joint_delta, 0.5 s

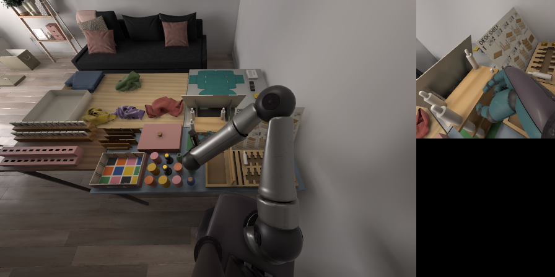R joints -24 57 54 120 62 -92 36, 392 361 246, 61 57 -55, 65 -75 -5, 15, tips 15 26 124, 15 68 126, 6 44 74, -10 40 66, -22 39 60. Torso joints 797. Camera 6 182 868, 50 20 -84, 38 -92 0

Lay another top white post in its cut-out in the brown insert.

R382588412381384438574501t500500500i500500500m500500500r500500500l500500500
